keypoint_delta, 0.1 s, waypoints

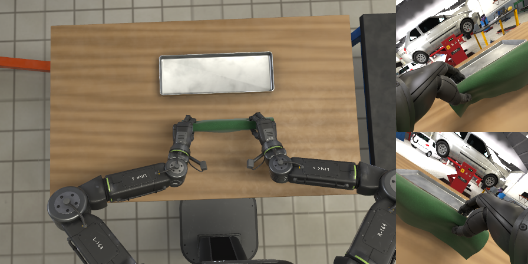R 180 986 103, -23 92 32, -3 -33 94, 25, tips 12 18 105, 20 55 106, 6 55 105, -9 36 47, -18 35 43. L -26 987 95, 21 92 33, 3 33 -94, 22, tips 12 -20 105, 20 -55 106, 5 -54 105, -9 -36 47, -18 -35 43. Base. Camera 1939, -1 100 8, 100 1 0

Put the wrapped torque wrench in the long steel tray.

R490490590499495514501505486t502527492i499487496m499490496r500500500l500500500 L490490590499495514501505486t503478494i499510497m500509497r501501501l500500500 B500500500
